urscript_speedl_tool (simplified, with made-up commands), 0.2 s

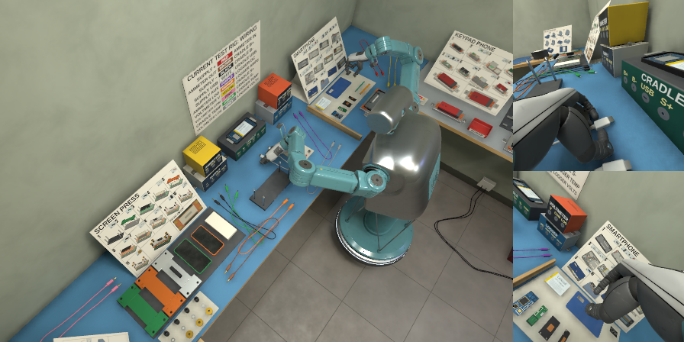R 477 1253 1378, -2 100 -3, -83 0 56, 11, tips 15 28 124, 15 65 125, 6 44 75. L 27 1475 1007, -45 84 29, 54 0 84, 13, tips 18 -27 107, 18 -67 108, 6 -43 74. Base. Camera 1474, -1 85 53, 100 1 0

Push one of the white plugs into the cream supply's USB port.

right: speedl(in_tool([0.000, 0.000, 0.000, 0.00, 0.00, 0.00]), a=5)
right: rq_move(225)
right: set_thumb([0.000, 0.000, 0.000])
right: set_index([0.000, 0.000, 0.000])
right: set_middle([0.000, 0.000, 0.000])
left: speedl(in_tool([-0.004, 0.001, 0.012, -0.03, 0.02, -0.02]), a=5)
left: rq_move(221)
left: set_thumb([0.000, 0.000, 0.000])
left: set_index([0.000, 0.000, 0.000])
left: set_middle([0.000, 0.000, 0.000])
set_base([0.000, 0.000, 0.00])
